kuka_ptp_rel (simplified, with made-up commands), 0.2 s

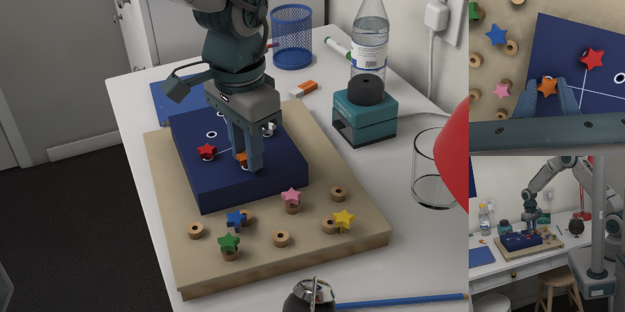R joints -34 41 9 93 -8 46 13, 480 359 93, 0 1 -100, -56 83 0, 26. Torso joints 477. Camera 499 -233 554, -5 79 -61, 100 -1 -10

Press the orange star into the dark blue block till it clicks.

PTP_REL {A1 -0.03, A2 0.32, A3 -0.04, A4 0.00, A5 -0.06, A6 -0.32, A7 0.04}
GRIP(0.0)
